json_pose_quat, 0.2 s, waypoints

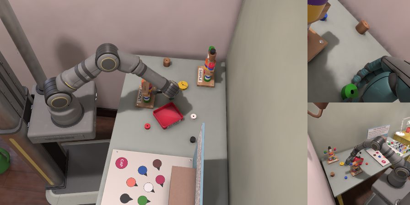R 550 126 780, 0 0 -100, 35 94 0, 30, tips 13 18 105, 18 62 105, 4 61 106. Base. Camera 399 -717 1961, 4 56 -83, 100 -8 -1
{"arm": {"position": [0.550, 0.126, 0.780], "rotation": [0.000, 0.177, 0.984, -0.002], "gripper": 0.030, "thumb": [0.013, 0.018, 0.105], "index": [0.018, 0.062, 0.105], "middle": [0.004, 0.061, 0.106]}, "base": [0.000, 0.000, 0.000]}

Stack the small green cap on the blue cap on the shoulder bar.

{"arm": {"position": [0.551, 0.127, 0.772], "rotation": [0.001, 0.177, 0.984, -0.002], "gripper": 0.020, "thumb": [0.013, 0.025, 0.105], "index": [0.018, 0.056, 0.105], "middle": [0.004, 0.055, 0.106]}}
